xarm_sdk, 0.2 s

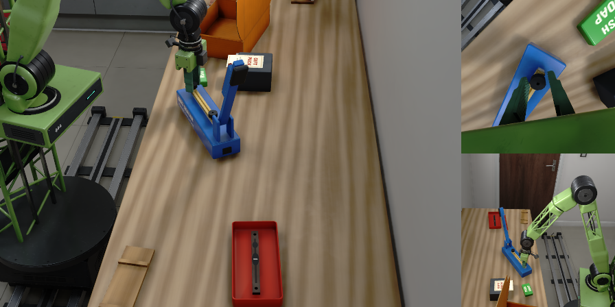R 605 65 76, 0 0 -100, 7 100 0, 35. Base. Camera 1272 -1378 1088, -28 73 -62, 94 35 -2
arm.set_servo_cartesian([604.8, 64.6, 75.6, 179.9, -0.2, 176.0])
arm.set_gripper_position(287)
base.move(0.0, 0.0, 0.0)

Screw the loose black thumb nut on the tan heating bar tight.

arm.set_servo_cartesian([604.9, 64.5, 75.4, 179.9, -0.2, 176.0])
arm.set_gripper_position(131)
base.move(0.1, -0.2, 0.0)
